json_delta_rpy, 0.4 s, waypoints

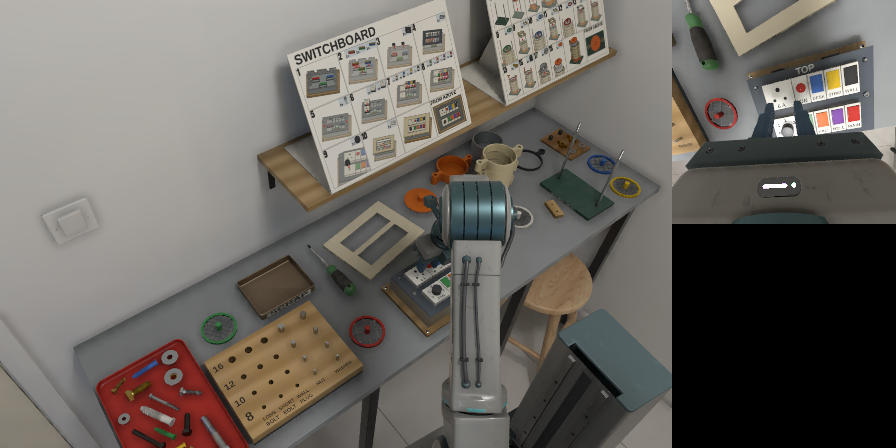R -225 -476 118, 7 -21 -98, -100 3 -7, 27. Base. Camera 376 156 1182, -33 -59 -74, -88 48 0

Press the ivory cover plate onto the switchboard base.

{"arm": {"position": {"x": -2.8, "y": -66.1, "z": -10.0}, "rotation": {"roll": 2.7, "pitch": -6.0, "yaw": -27.9}, "grip": 0.34}}
